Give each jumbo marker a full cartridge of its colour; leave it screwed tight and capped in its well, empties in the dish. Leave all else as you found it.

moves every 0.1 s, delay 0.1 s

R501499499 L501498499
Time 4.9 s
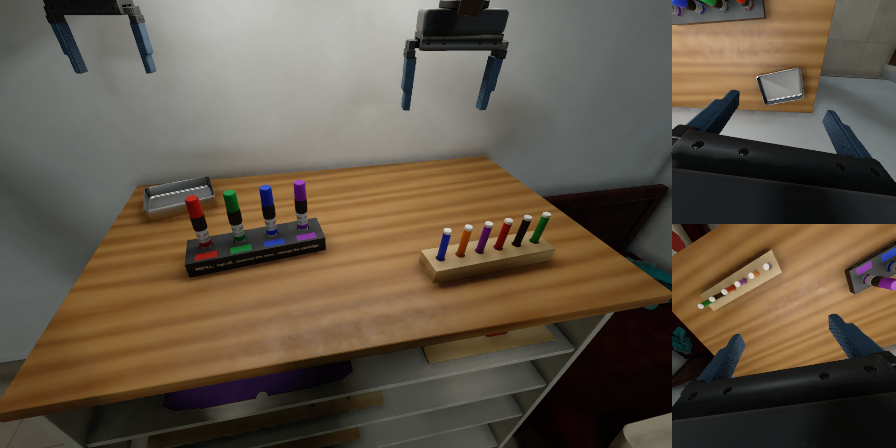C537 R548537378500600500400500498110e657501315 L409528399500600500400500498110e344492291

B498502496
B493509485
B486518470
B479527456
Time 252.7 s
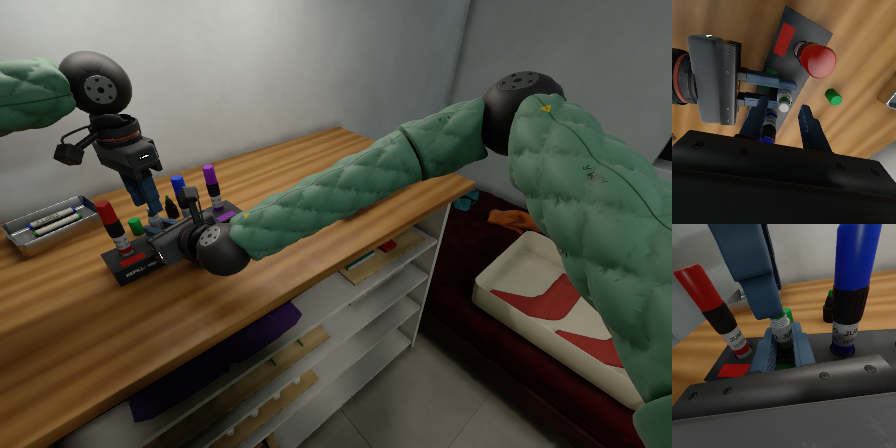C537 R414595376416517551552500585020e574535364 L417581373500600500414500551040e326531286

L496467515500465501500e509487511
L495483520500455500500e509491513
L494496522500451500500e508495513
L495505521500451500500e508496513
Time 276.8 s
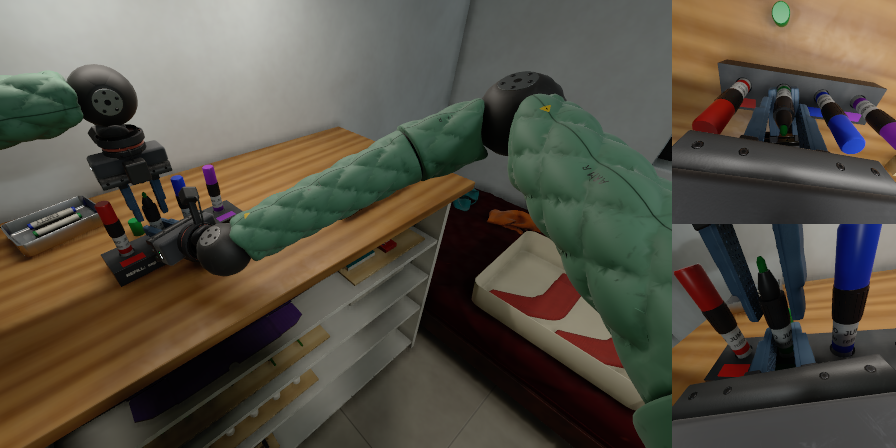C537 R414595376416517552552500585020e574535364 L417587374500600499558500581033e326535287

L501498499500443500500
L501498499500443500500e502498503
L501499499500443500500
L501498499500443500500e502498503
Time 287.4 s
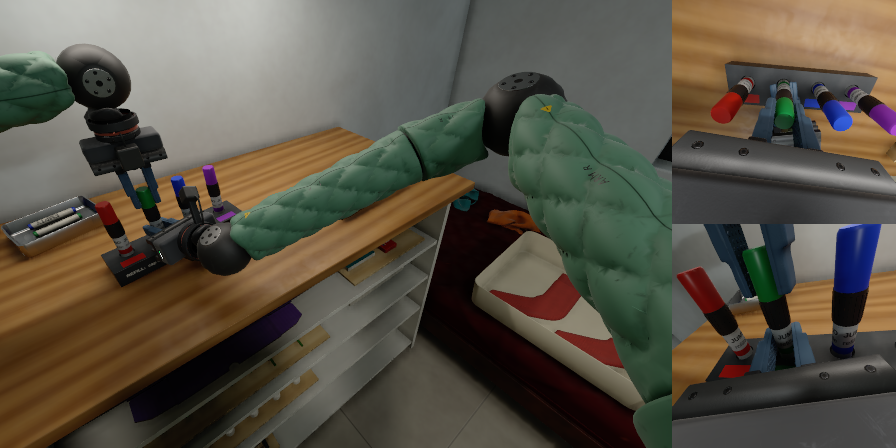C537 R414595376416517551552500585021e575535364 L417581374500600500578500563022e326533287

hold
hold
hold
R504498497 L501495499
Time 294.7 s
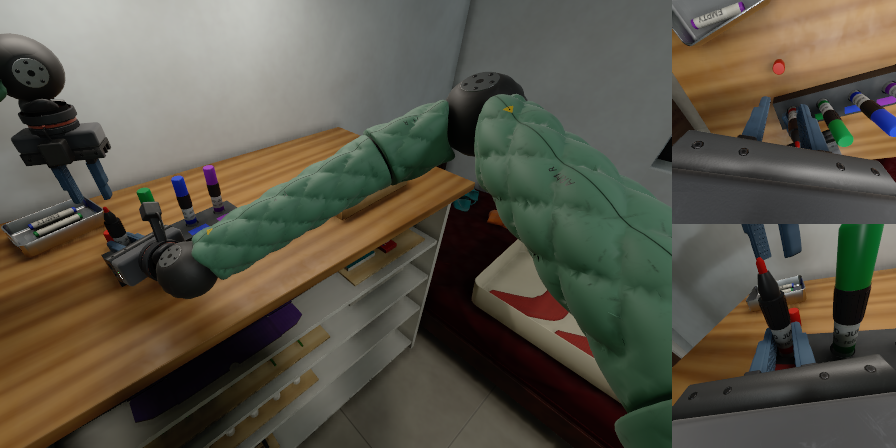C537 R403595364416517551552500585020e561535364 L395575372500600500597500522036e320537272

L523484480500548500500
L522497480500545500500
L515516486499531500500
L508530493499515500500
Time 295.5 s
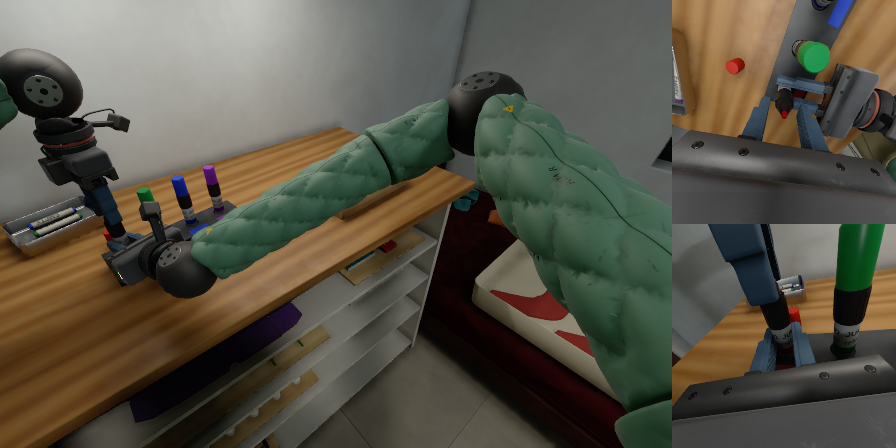C537 R403595364416517551552500585020e561535364 L406584362500600500583500444036e319540271

L501507499
hold
L501498499
hold
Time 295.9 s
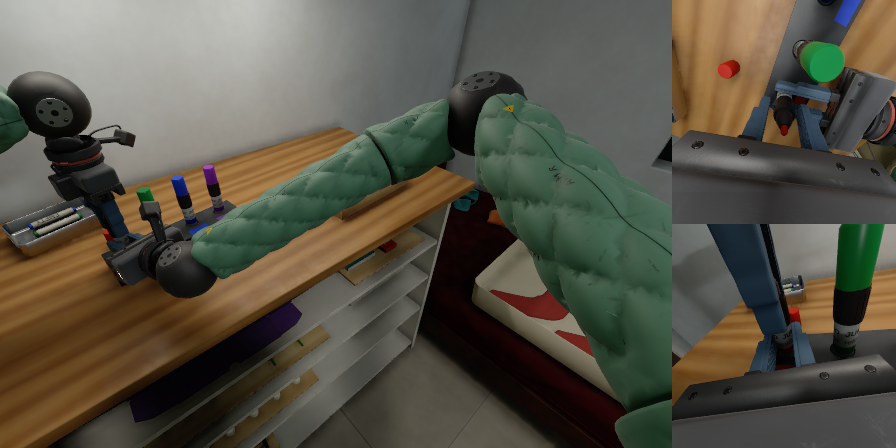C537 R403595364416517551552500585020e561535364 L406587362500600500583500444036e319541271

L501498499500500500464
L501498500500498500500
L501498500500493500500
L501498500500475500500
L502498500500456500500
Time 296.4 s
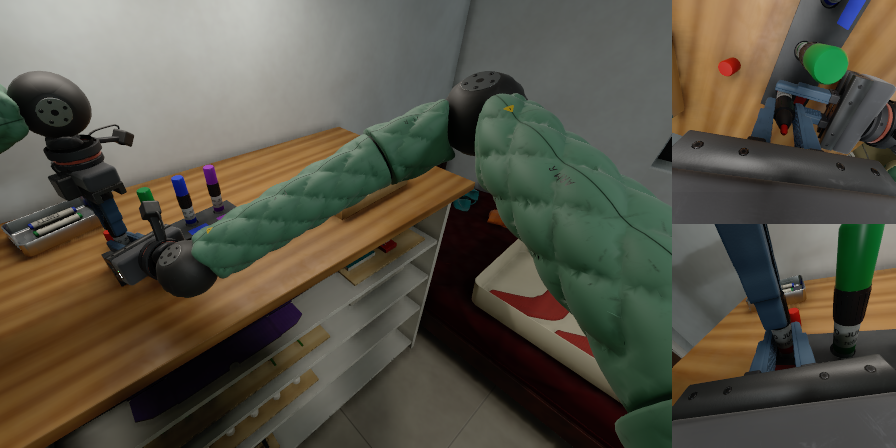C537 R403595364416517551552500586020e561535364 L406587362500600500591500458023e319541272

L501498500500447500500e501497502
L501498500501444500500
L501498500501444500500
L501499500500444500500
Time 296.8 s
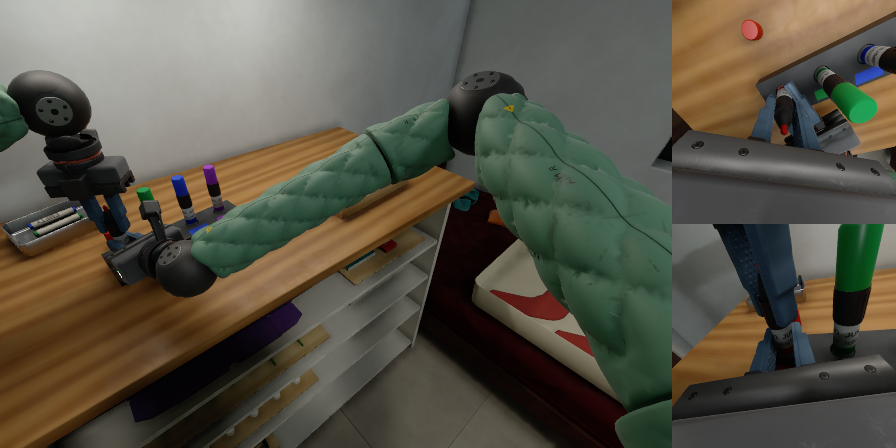C537 R403595364416517551552500585020e561535364 L406587362500600500594500535023e319540271

L501499500500445500500e501497502
L501498500500444501500
L501498500500445501500
L501498500501445500500
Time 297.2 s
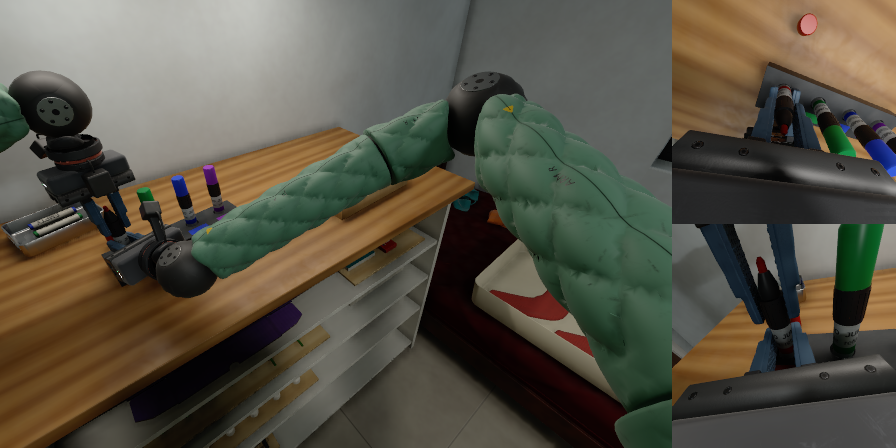C537 R403595364416517551552501585020e561535364 L406587362500600499549500587023e319539272

L500498499501444500500e501499501
L500498499500443500500
L501498499500445501500
L501499500500444501500e501498503
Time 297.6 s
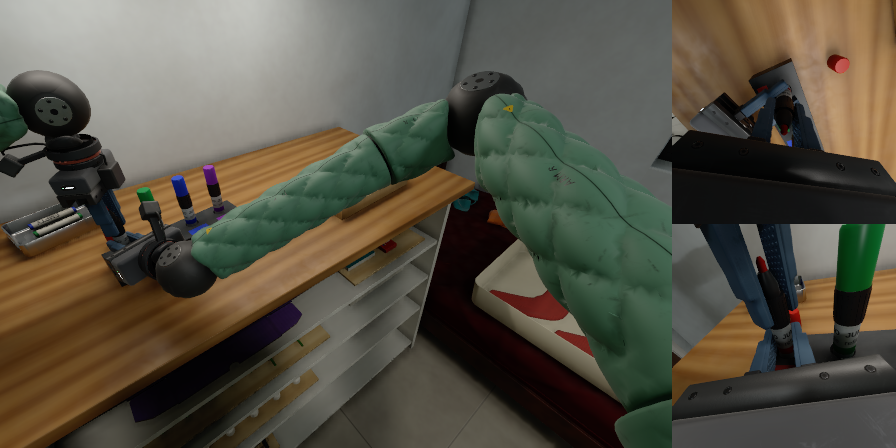C537 R403595364416517551552500585020e561535364 L406587362501600500471500596023e319539271

L501499500500445500500
L500498499500444500500
L500498499500445500500e501498502
L501498499500444500500
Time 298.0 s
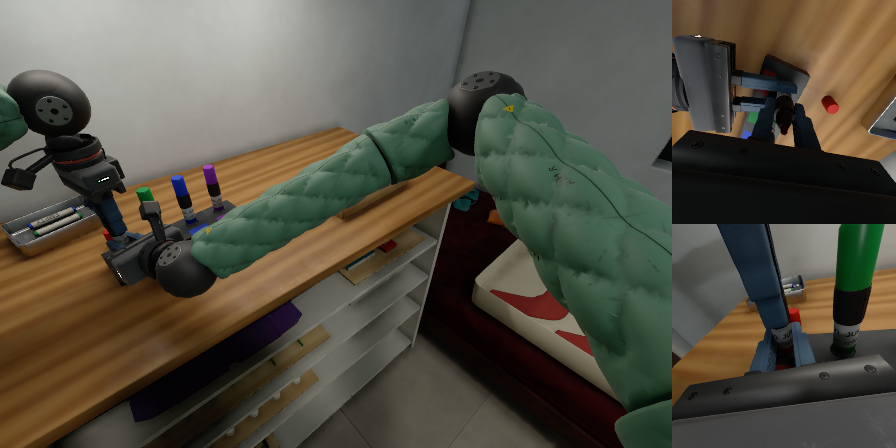C537 R403595364416517551552500585020e561535364 L406587362500600500411500545023e319539271

L501498499500445501500
L501499499500445500500e501499502
L501499499500446500500
L501498499500444500500
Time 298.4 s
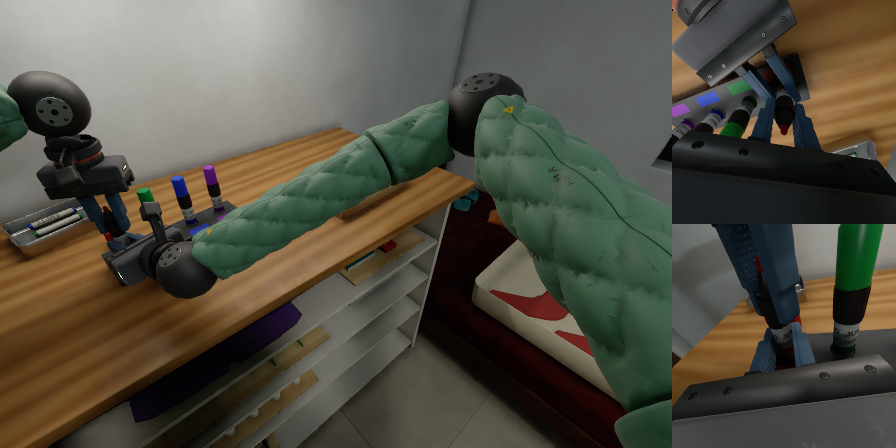C537 R403595364416517551552500585020e561535364 L406587362500600500406500467023e319538271

L501498499500444500500e501497502
L501499499500446500500
L501498499500446500500
L501499499500444500500
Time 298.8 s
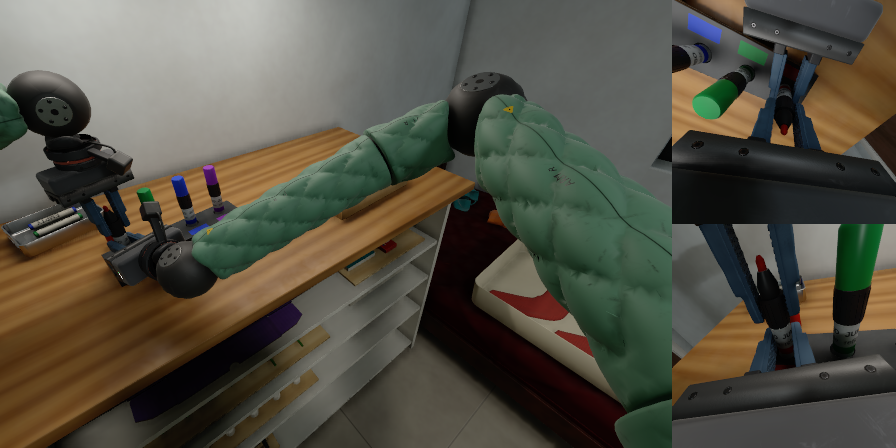C537 R403596364416517551552500585020e561535364 L406587362500600500469500405023e319537271

L501499500500445500500e501496502
L501499500500444500500
L501499500500455500500
L501499499500477500500
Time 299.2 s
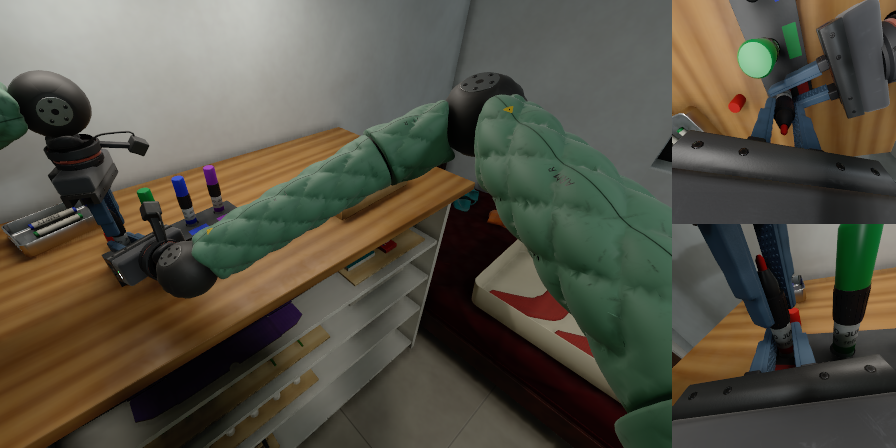C537 R403596364416517551552501585020e561535364 L406587362500600500543499410023e319536271

hold
L501499499501499500500
hold
hold
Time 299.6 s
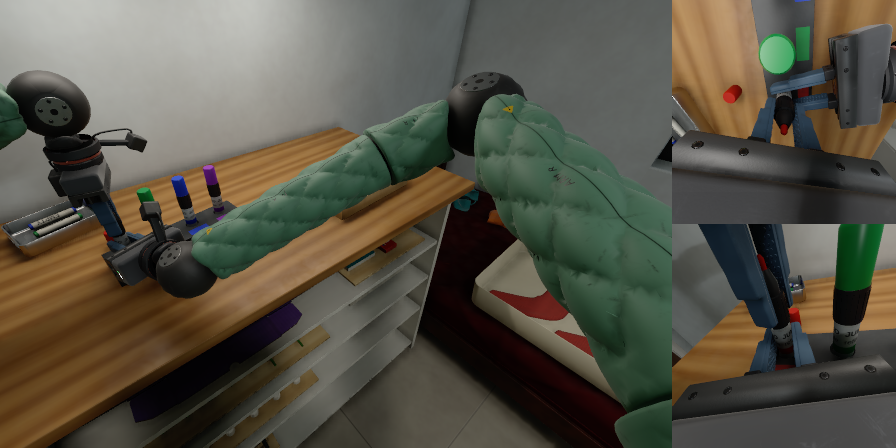C537 R403596364416517551552500585020e561535364 L406587362500600500548500413023e319536270

L502499500500503500511
L502499500500508500500
L501499500500526500500
L501498499500544500500e501501503
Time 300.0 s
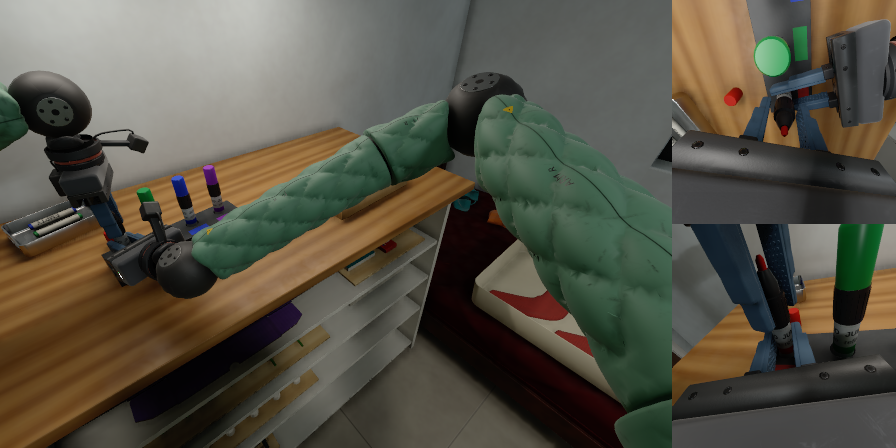C537 R403596364416517551552500585020e561535364 L406587362500600500541500409034e319536271

L501498499500554500500
L501498499501556500500
L501498499501557500500e501503503
L501498499500555500500
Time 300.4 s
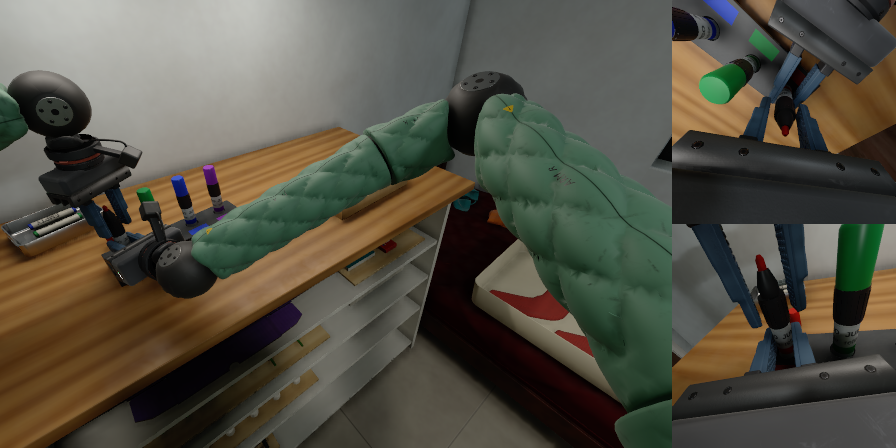C537 R403595364416517551552500585020e561535364 L406587362500600500456500410034e319537271

L501498499500556500500e501500503
L501499499500556500500
L501498499500556500500
L501498499500556500500e501501503
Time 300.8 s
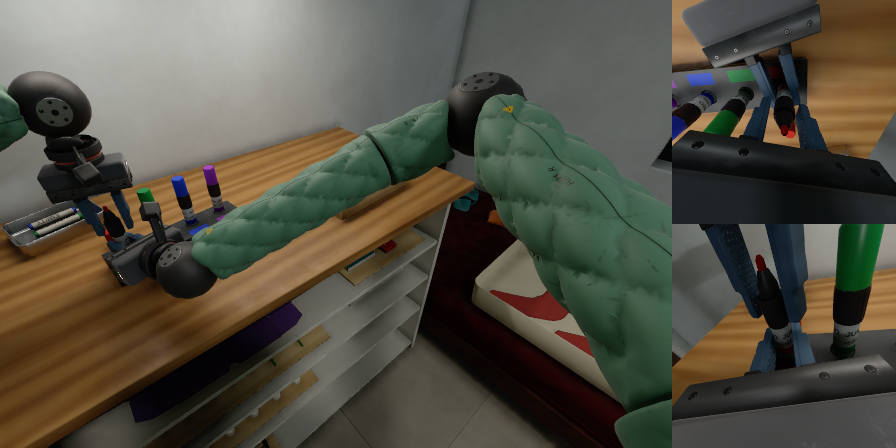C537 R403596364416517551552500585020e561535364 L406587362500600500404500470034e319538271

L501498499500556500500
L501498499501555500500
L501498499500555500500e501503504
L500499499500555501500
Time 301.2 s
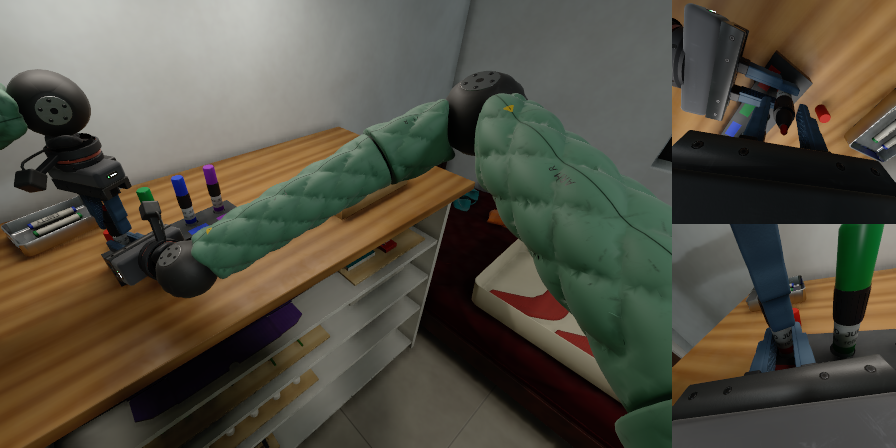C537 R403595364416517551552500585020e561535364 L406587362501600500409501540034e319538271

L501498499501556501500e501501503
L501498499500555500500
L501498499500555500500
L501499499500555500500e501501503
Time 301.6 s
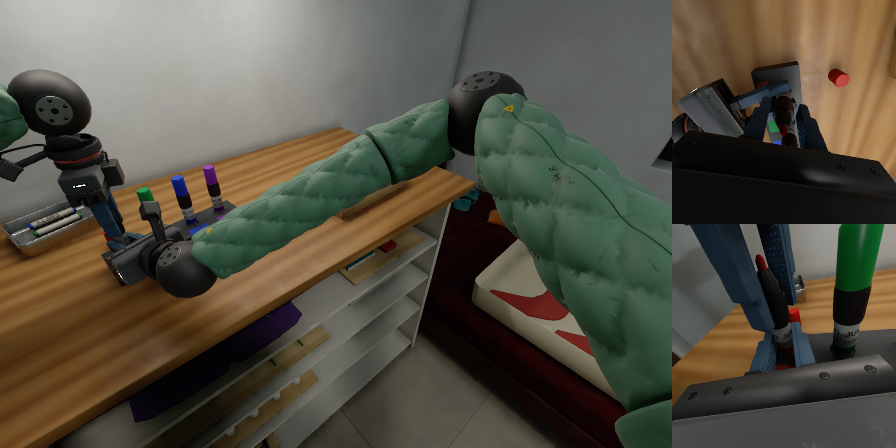C537 R403595364416517551552500585020e561535364 L406587362500600500476500597034e319539271

L501499499500556500500
L501497499500555500500
L501499499500555500500e501504504
L501498499501555500500
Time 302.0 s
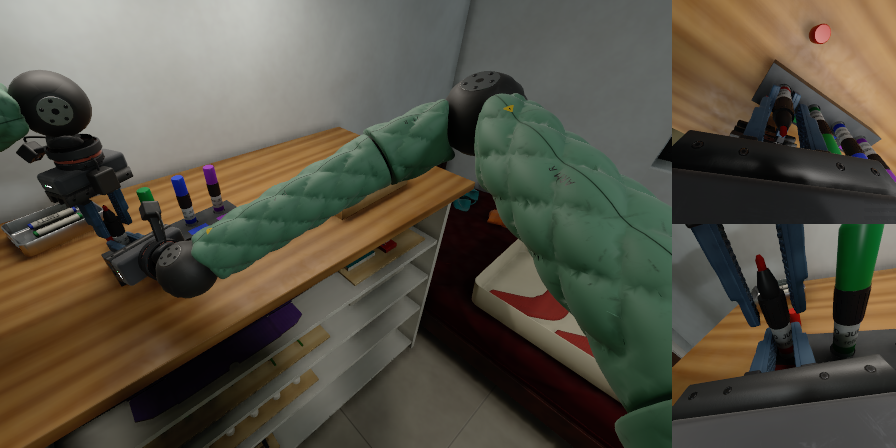C537 R403595364416517551552500585020e561535364 L406587362500600500554500584034e319540272

L501498499501556500500e501501502
L501498499500556500500
L501498499500556500500
L501499499500556500500e501501503
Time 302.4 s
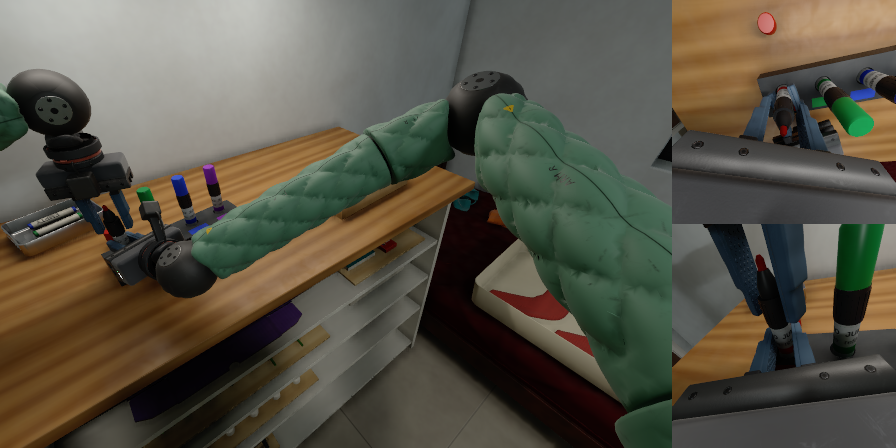C537 R403595364416517551552500585020e561535364 L406587362500600500598500518034e319540272

L501498499500555500500
L501497499500556500500
L501499499500546500500
L501499499500524500500
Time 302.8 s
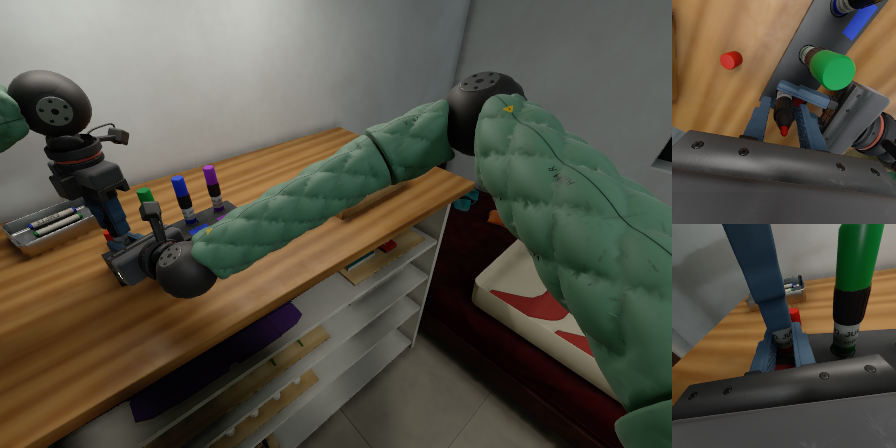C537 R403595364416517551552500585020e561535364 L406587362500600500584500445034e319541272

hold
hold
hold
hold
L501498499500498500466
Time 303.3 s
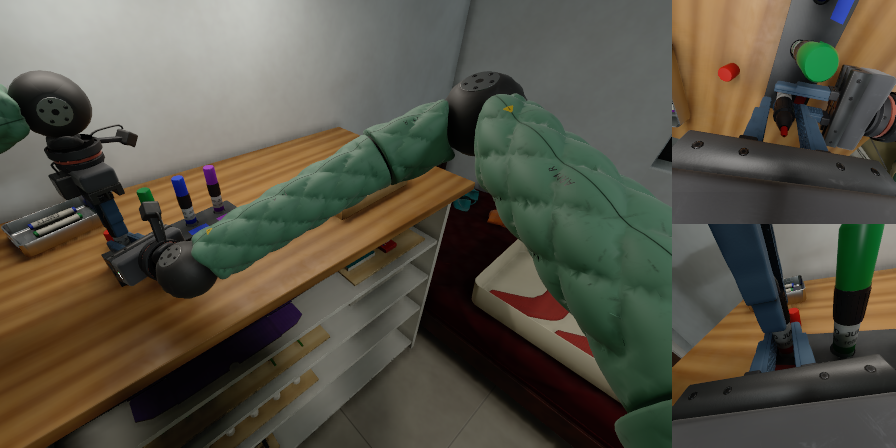C537 R403595364416517551552500585020e561535364 L406587362500600500580500440034e319541272

L501498499501493500500e501497501
L501498499501474500500
L501498499500455500500
L501498500500447500500e501499503
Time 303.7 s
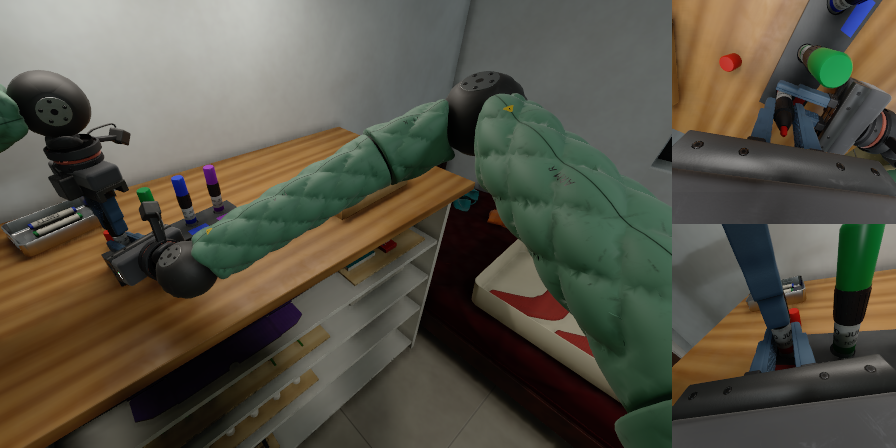C537 R403595364416517551552500585020e561535364 L406587362500600500596500472024e319541272

L501498500500445500500
L501498499500444500500
L501498499500445500500e501499502
L501498499500445501500
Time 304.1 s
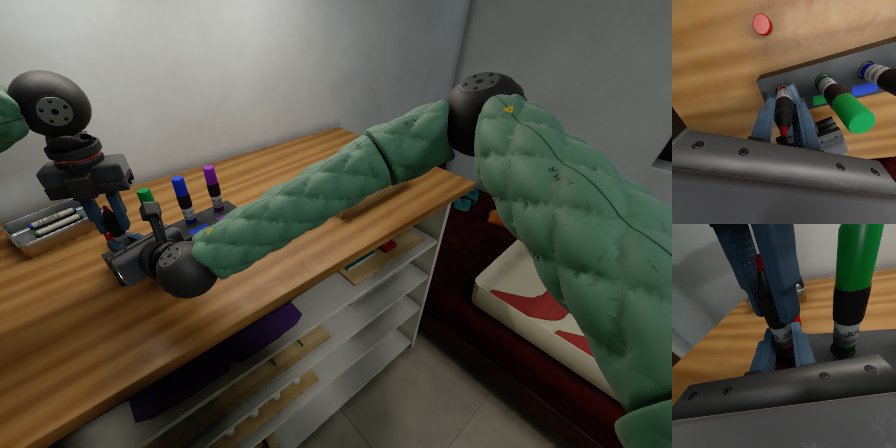C537 R403595364416517551552500585020e561535364 L406587362500600500591500541024e319540272

L501498499500444501500
L501498499500444500500e501498502
L501498499500443500500
L501498499500443501500
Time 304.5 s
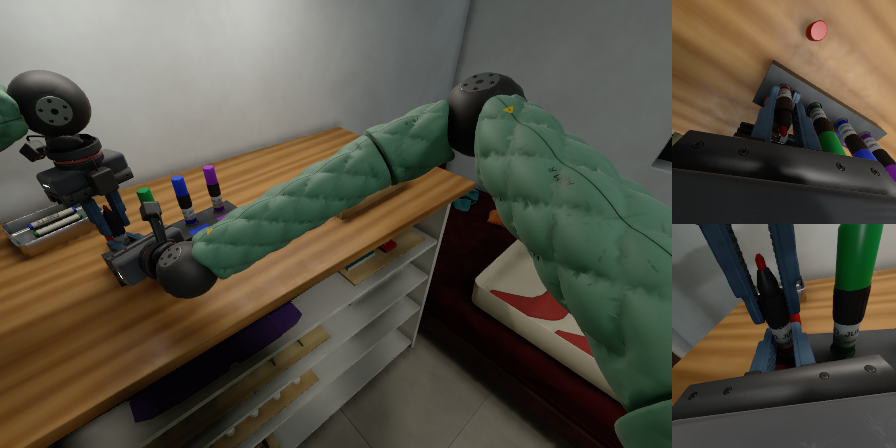C537 R403596364416517551552500585020e561535364 L406587362500600500523500597024e319539271

L501498499500444501500e501499503
L501498500500445500500
L501498499500445500500
L501498499500444500500e502498503
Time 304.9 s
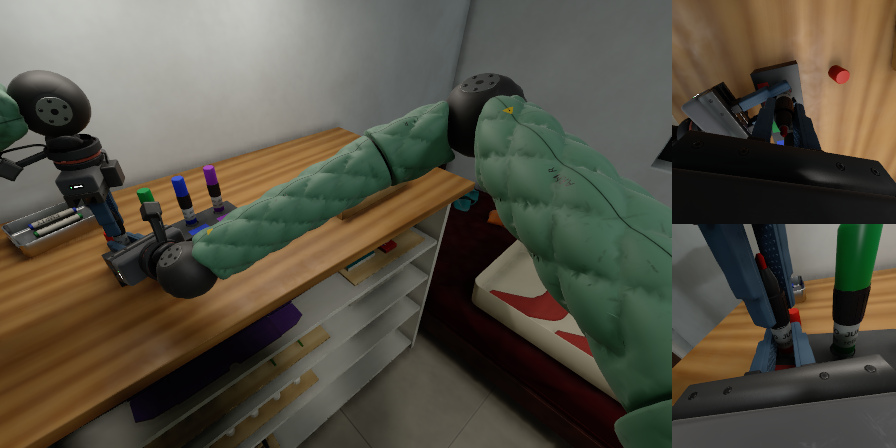C537 R403596364416517551552501585020e561535364 L406587362501600500445500584024e319539271

L501498499500444501500
L501498500500445501500
L501498500500444500500e502498504
L501498500500443500500
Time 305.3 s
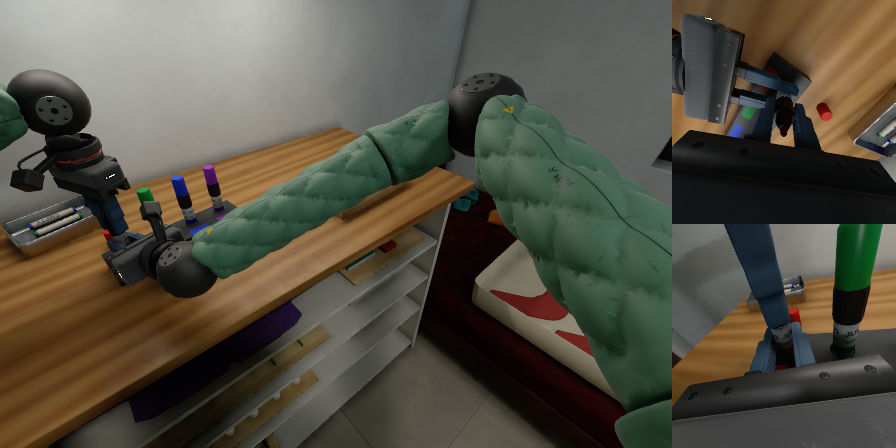C537 R403595364416517551552501585020e561535364 L406587362500600500404500527024e319538271

L501498499500444500500
L501499499500444500500e501499502
L501498499500444500500
L501498499500444500500
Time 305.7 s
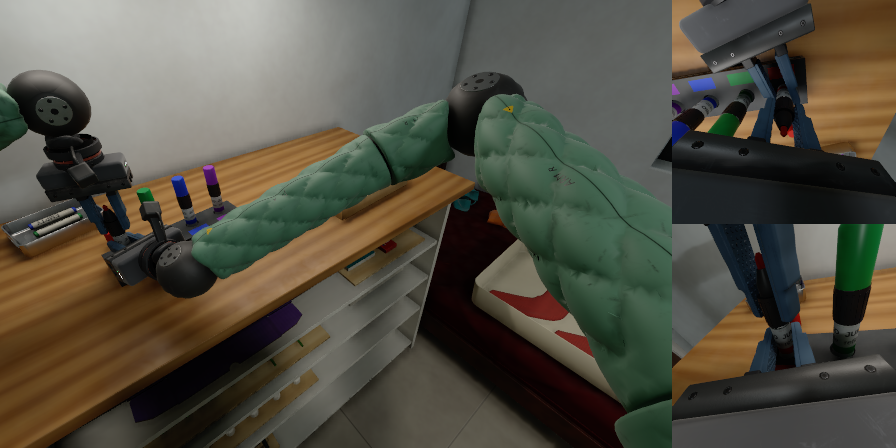C537 R403595364416517551552501585020e561535364 L406587362500600500419500441024e319537271

L501498500500443500500e501497502
L501498500500443500500
R501498499 L501498499500444500500
L501499499500444500500
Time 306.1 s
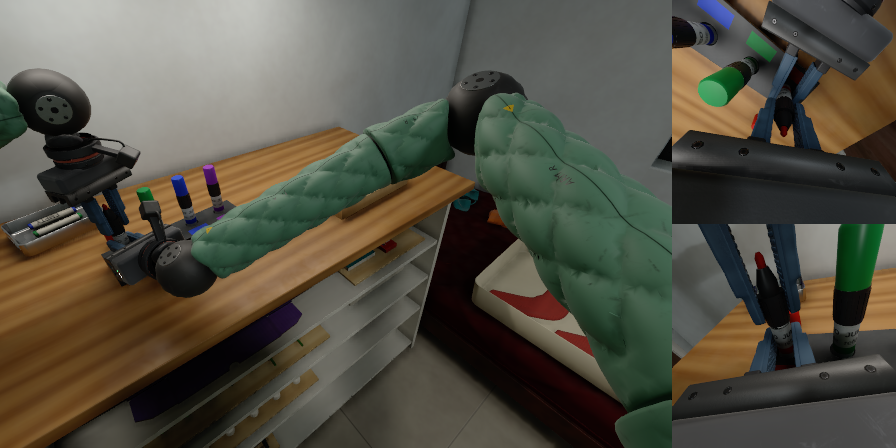C537 R403595364416517551552500585020e561535364 L406586362500600500478500402024e319536271

L501499499500444500500e501497502
L501498499500454500500
L501498499500475500500
L501499499500493500500
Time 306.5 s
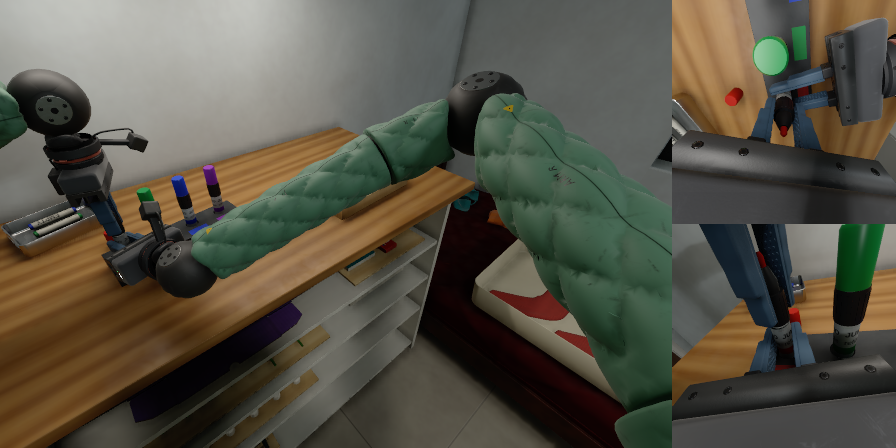C537 R403595364416517551552500585020e561535364 L406587362500600500547500412024e319535271

hold
hold
L501498499500502500510
L501498499500507500500
L501498499500525500500
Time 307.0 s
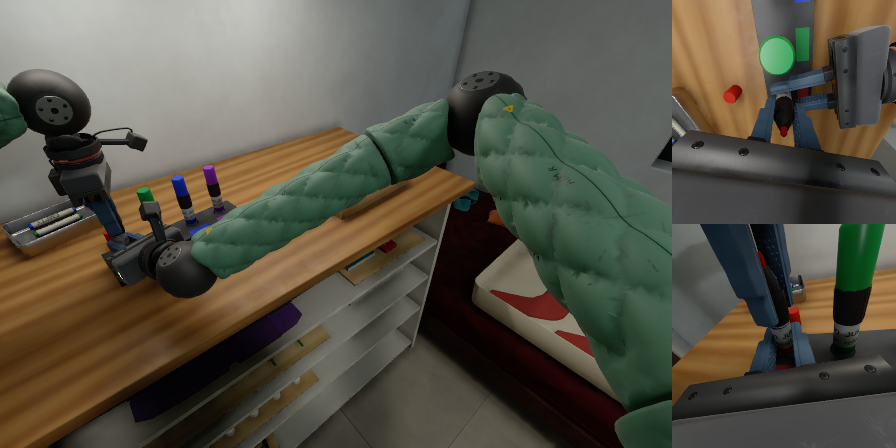C537 R403595364416517551552500585020e561535364 L406587362500600500547500412031e319535271

L501499499501544500500e501503503
L501499499501553500500
L501498499500556500500e501501503
L501498499500557500500
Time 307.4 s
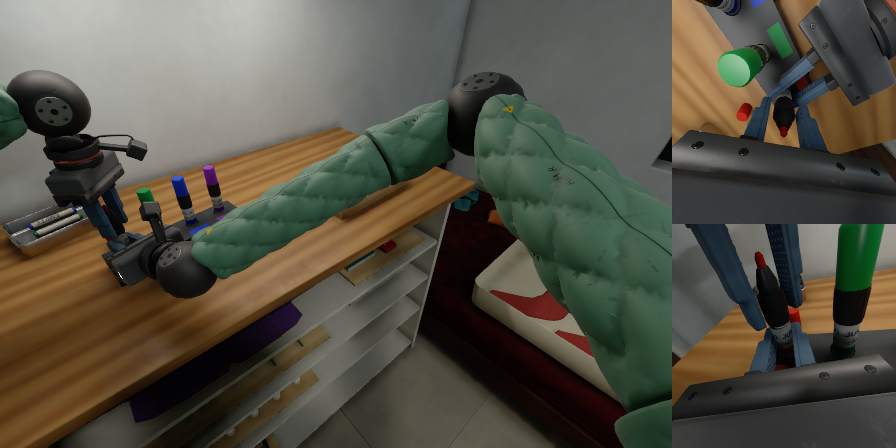C537 R403596364416517551552500585020e561535364 L406587362500600500496500400034e319536271

L501498500500556500500
L501499499500555500500e501503504
L501498499500556500500
L501498499500555500500e501500503
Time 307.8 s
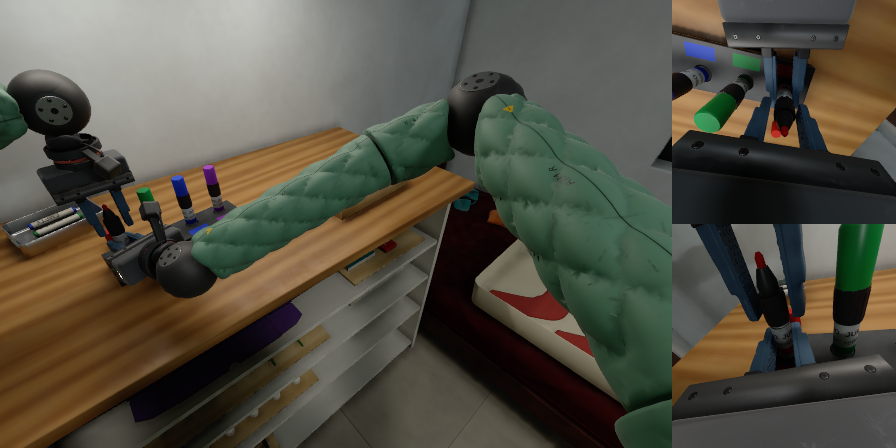C537 R403596364416517551552500585020e561535364 L406587362501600500418500443034e319537271

L501498499500555500500
L501498499501556500500
L501498499501557500500e501502503
L501499499500557501500
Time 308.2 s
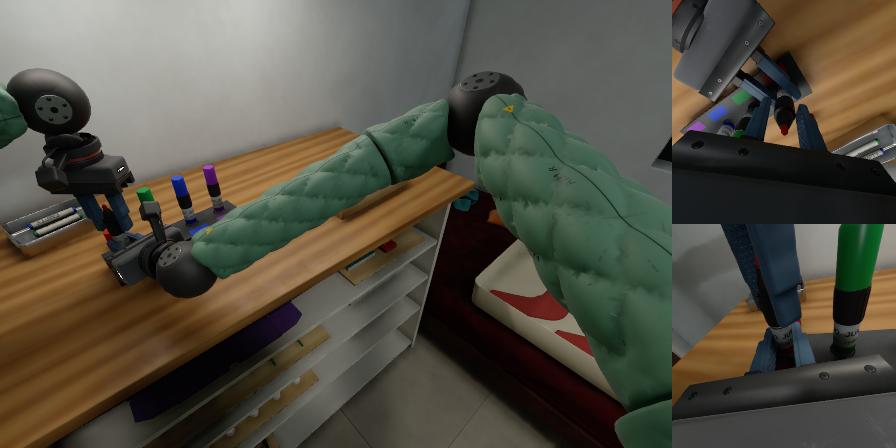C537 R403595364416517551552500585020e561535364 L406587362501600500402501520034e319538271

L501497499500556501500
L501499499500556500500e501502503
L500499499500556500500
L501498499500556500500
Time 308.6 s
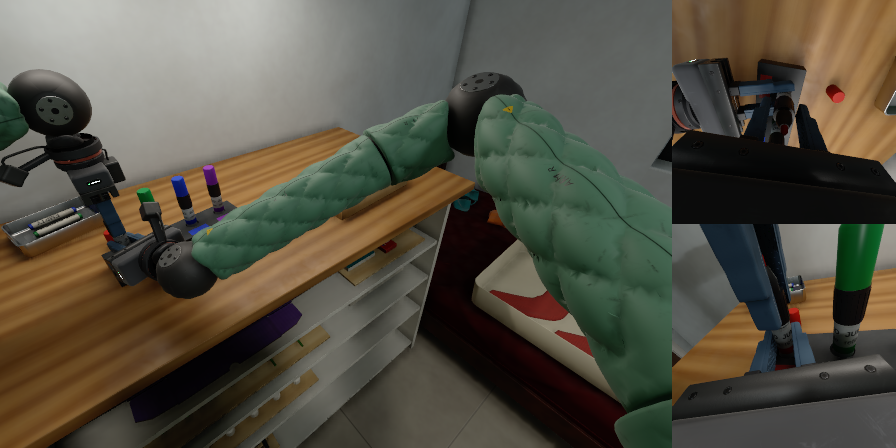C537 R403595364416517551552500585020e561535364 L406587362500600500447500585034e319538271

L501498499500556500500e501502503
L501498499500556500500
L501498499501555500500
L501499499500556500500e500501502
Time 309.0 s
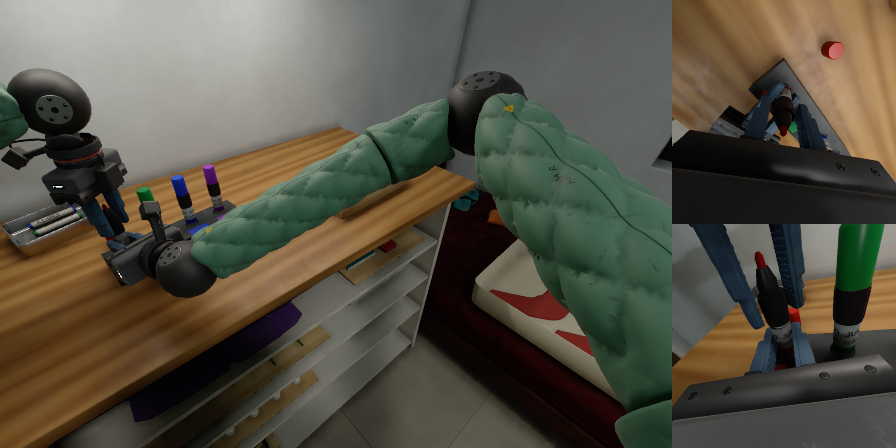C537 R403595364416517551552500585020e561535364 L406586362500600500516500599034e319539271

L501498499500556500500
L501497499500556500500
L501498499501556500500
L501499499501555500500e501501502
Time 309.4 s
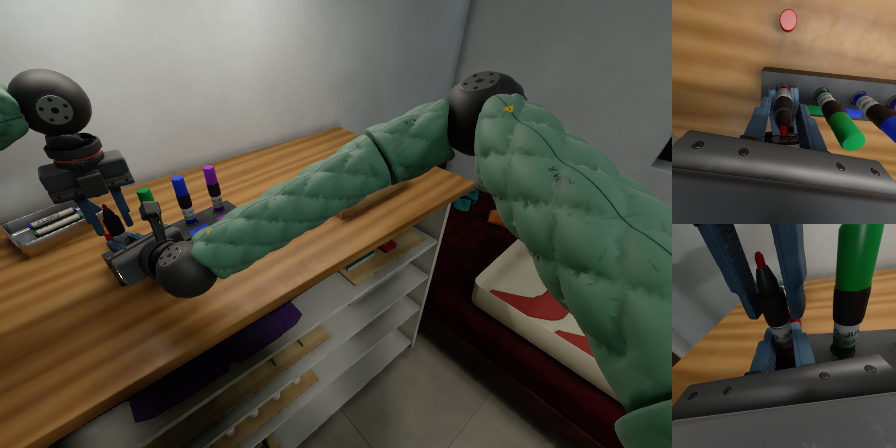C537 R403595364416517551552500585020e561535364 L406587362500600500588500547034e319540272

L501499499500555500500
L501498499500555500500
L501498499500556500500e500503502
L501498499500546500500
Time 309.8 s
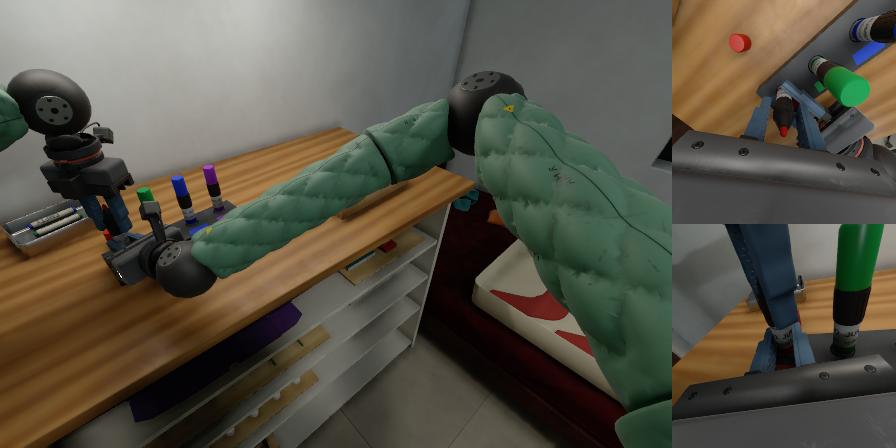C537 R403595364416517551552500585020e561535364 L406587362500600500598500478034e319541272

L501498499500525500500
hold
hold
L501498499500498500466
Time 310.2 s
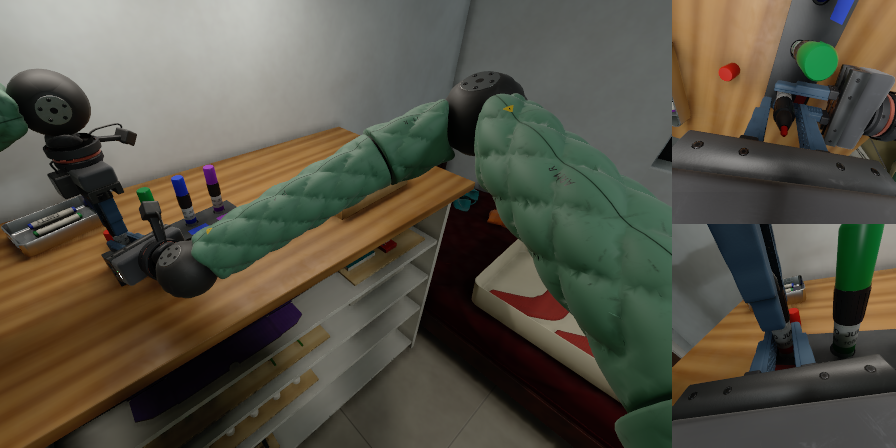C537 R403595364416517551552500585020e561535364 L406587362500600500580500440034e319541272

L502498499500492500500
L502498499500474500500
L501499499500456501500e501498503
L501499499500446501500
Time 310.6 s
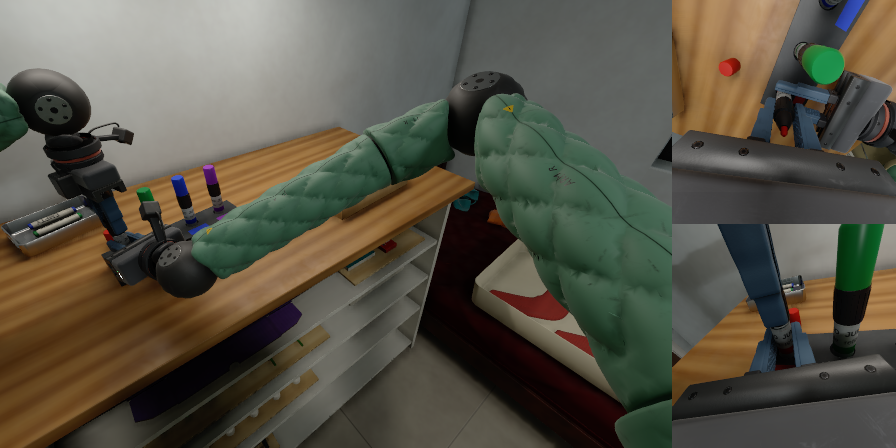C537 R403595364416517551552500585020e561535364 L406587362500600500589500454024e319541272

L501498499500445500500
L501498499500444500500e501499502
L501498499500445500500
L501498499500444501500
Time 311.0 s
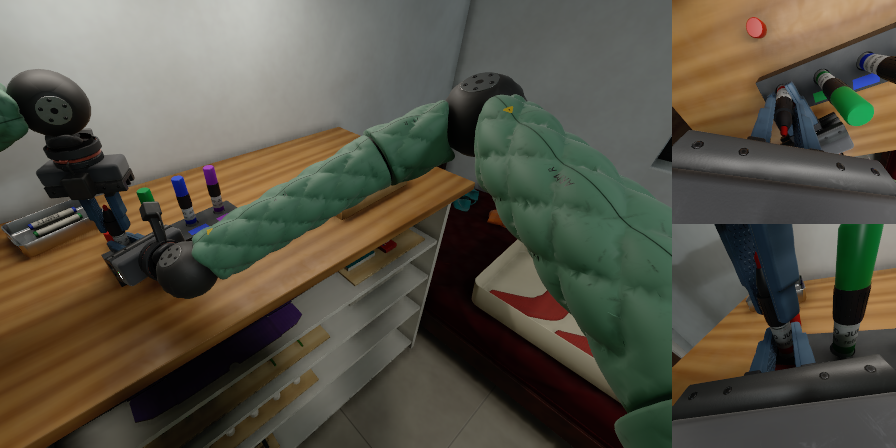C537 R403595364416517551552500585020e561535364 L406586362500600500591500542024e319540271

L501499499500445500500e501498502
L501499499500444500500
L501498499500444500500
L502499499500444500500e502498504
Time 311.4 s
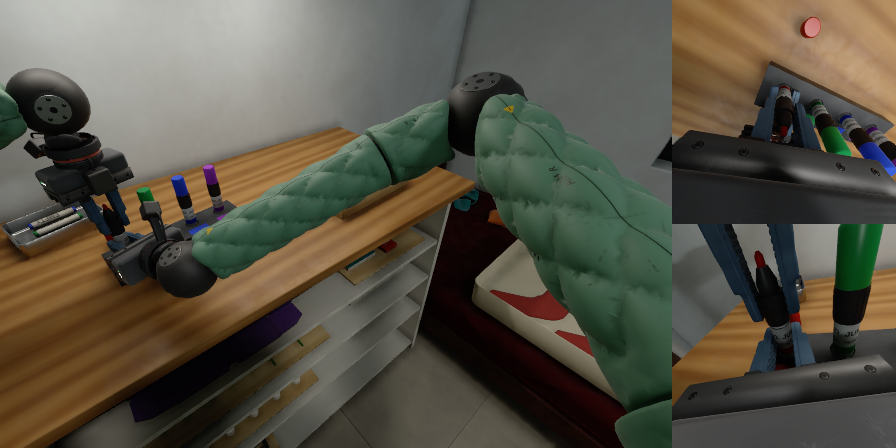C537 R403595364416517551552500585020e561535364 L406586362500600500542500591024e319539271

L502499499500444500500
L502499499500445500500
L501499500500444500500e501500503
L501499500500444499500
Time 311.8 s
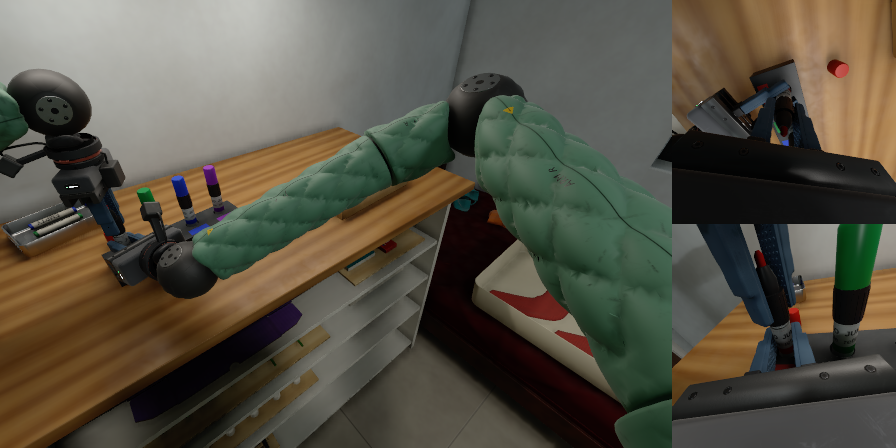C537 R403596364416517551552501585020e561535364 L406587362500600500454500589024e319538271

L501499500500443500500e501497502
L502499500500445500500
L502499500500444500500
L501499500500443500500e500501502
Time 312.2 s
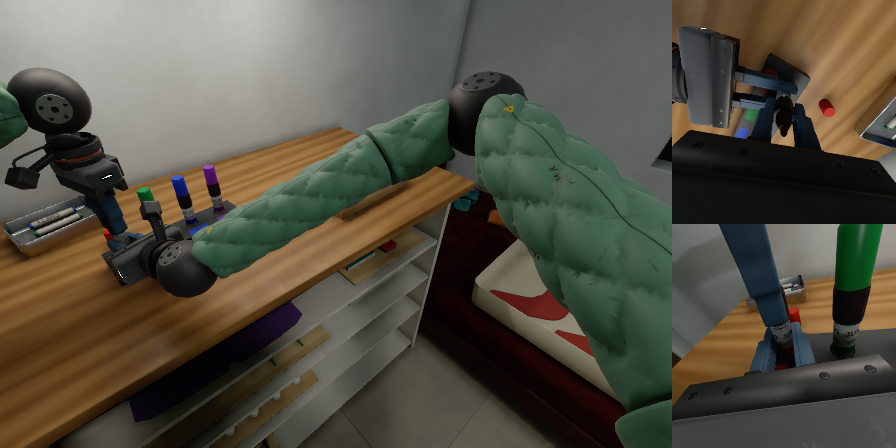C537 R403595364416517551552501585020e561535364 L406586362500600500404500528024e319537272

L501499499501443499500
L501499499501445500500e500498500
L502499500500445500500
L502499500500444500500
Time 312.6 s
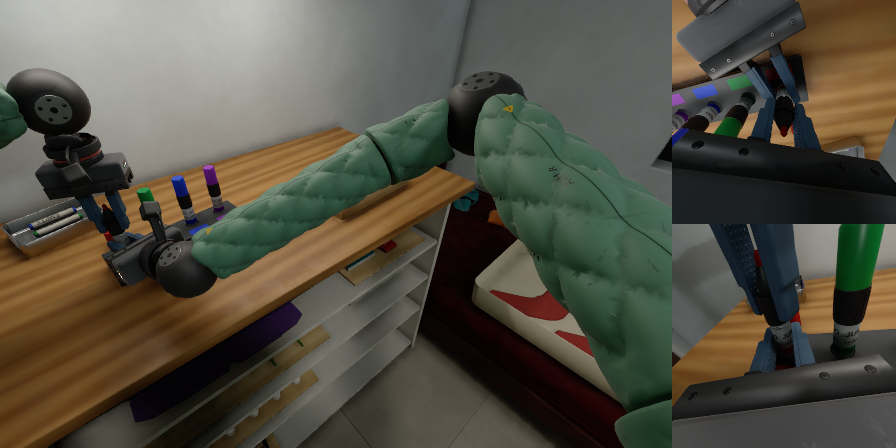C537 R403595364416517551552500585020e561535364 L406586362500600500414500448024e319537271

L501499500501444500500e501499502
L501499500501444499500
L501499500501445500500e501498502
L501499499500444500500
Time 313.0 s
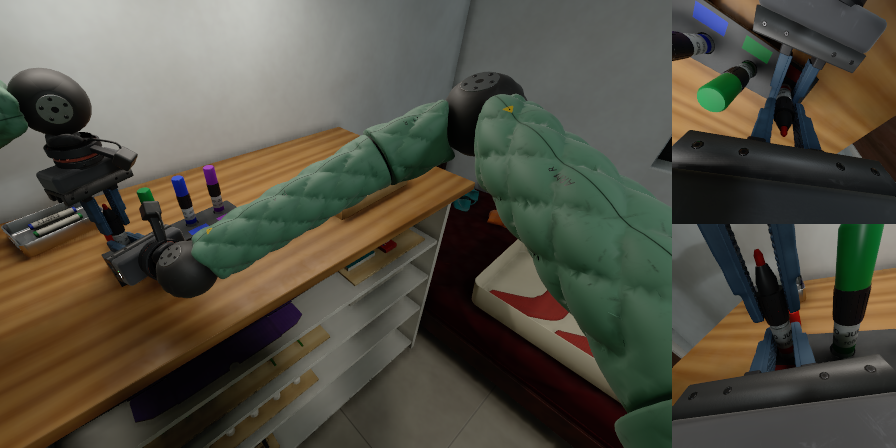C537 R403596364416517551552500585020e561535364 L406586362500600500479500402024e319536271

L501499499501445500500
L501499499501454500500e501500502
L501499499500475500500
hold
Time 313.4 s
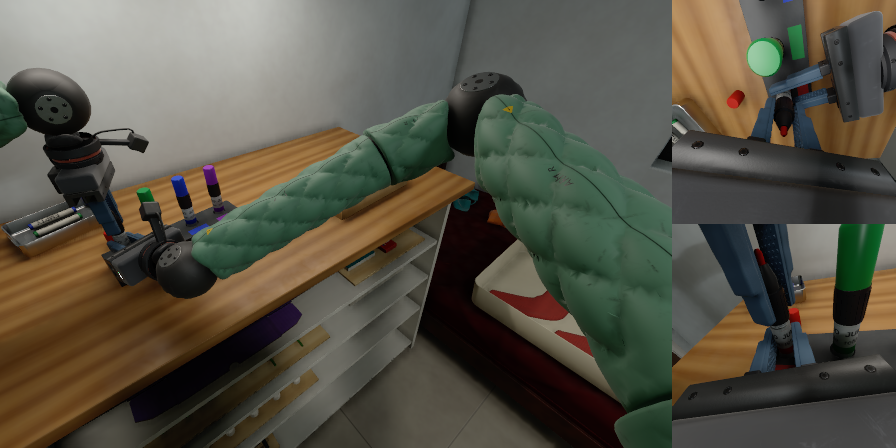C537 R403596364416517551552500585020e561535364 L406586362500600500547500412024e319536271

hold
L501499499500502500510
L501499499500508500500
L501499499501526500500
